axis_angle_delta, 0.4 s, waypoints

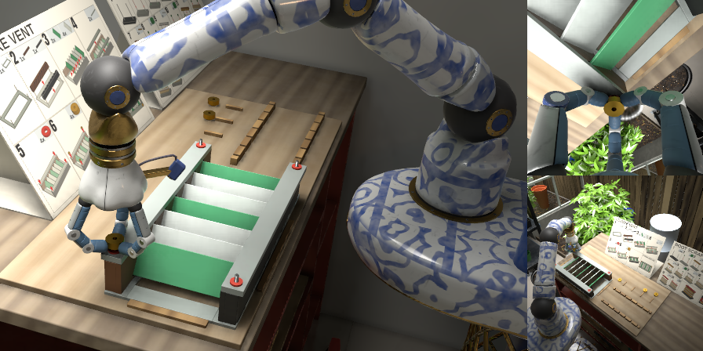R 521 359 87, 0 0 -100, -22 98 0, 20, tips 0 -19 131, 15 8 131, -15 8 131. Camera 147 1092 707, 19 -84 -51, -96 -28 9

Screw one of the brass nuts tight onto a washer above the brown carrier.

position: 0.1 -0.1 -0.1; rotation: -0.01 0.00 -1.00 53.8; gripper: 0.5; thumb: 0.0 0.9 -0.5; index: -0.9 -0.8 -0.7; middle: 1.0 -0.8 -0.7
